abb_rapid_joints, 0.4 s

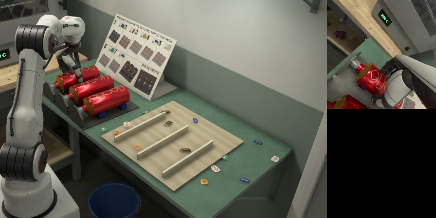R joints -50 28 82 1 51 -72, 484 541 72, 25 -18 -95, -7 98 -20, 76, tips 22 17 177, 30 114 178, 6 114 178, -18 111 173, -39 111 155. Torso joints 467. Base. Camera -172 -921 949, 53 65 -55, 80 -60 7
MoveAbsJ [-49.5,28.2,82.2,1.0,51.1,-72.0], vmax, fine, tool0;
g_MoveTo 75.9;
Set_thumb [21.6,17.1,176.7];
Set_index [29.8,114.3,177.9];
Set_middle [5.9,114.3,178.3];
Set_ring [-18.0,111.4,172.7];
Set_little [-38.7,111.0,155.4];
Set_torso [466.6];
Set_base [0.0,0.0,0.0];

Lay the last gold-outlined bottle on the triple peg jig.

MoveAbsJ [-49.3,28.5,81.7,0.9,51.4,-72.2], vmax, fine, tool0;
g_MoveTo 60.9;
Set_thumb [20.5,41.1,173.7];
Set_index [29.8,101.3,176.9];
Set_middle [6.9,105.3,176.3];
Set_ring [-17.7,106.9,172.3];
Set_little [-38.7,110.8,155.4];
